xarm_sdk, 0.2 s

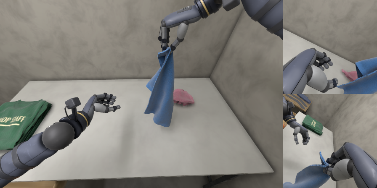R 539 -87 1305, 6 15 -99, 24 96 16, 0, tips 18 35 125, 22 51 126, 2 46 125, -13 47 122, -27 49 110. L 463 109 1111, 42 -80 -43, -88 -47 0, 36, tips 15 -22 124, 21 -72 125, 4 -72 125, -13 -72 122, -28 -75 109. Base. Head 0 45. Camera 131 0 1494, 71 0 -71, 0 -100 0
right.set_servo_cartesian([539.3, -86.9, 1305.3, 170.9, 1.2, 166.0])
right.set_gripper_position(0)
right.move_thumb(17.8, 35.0, 124.9)
right.move_index(21.6, 51.2, 125.9)
right.move_middle(2.4, 46.2, 125.4)
right.move_ring(-12.5, 47.0, 121.8)
right.move_little(-27.1, 49.2, 109.7)
left.set_servo_cartesian([463.4, 109.2, 1111.3, 179.7, -64.8, -62.0])
left.set_gripper_position(315)
left.move_thumb(15.2, -21.7, 124.4)
left.move_index(21.1, -72.5, 125.1)
left.move_middle(4.2, -72.0, 124.8)
left.move_ring(-12.9, -72.5, 122.0)
left.move_little(-28.0, -74.7, 108.8)
base.move(0.0, 0.0, 0.0)
head.move(-0.1, 45.0)

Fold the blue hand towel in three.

right.set_servo_cartesian([540.8, -86.7, 1304.1, 171.4, 1.2, 173.1])
right.move_thumb(19.2, 69.1, 108.9)
right.move_index(19.2, 31.9, 116.5)
right.move_middle(4.8, 38.4, 120.8)
right.move_ring(-12.5, 46.5, 121.7)
right.move_little(-27.8, 49.9, 109.6)
left.set_servo_cartesian([463.2, 109.2, 1111.3, 179.7, -64.9, -62.0])
left.move_thumb(14.7, -21.6, 123.7)
left.move_middle(4.2, -71.5, 124.8)
left.move_ring(-12.9, -72.4, 122.0)
left.move_little(-27.9, -74.5, 108.8)
base.move(-0.2, 0.0, 0.0)
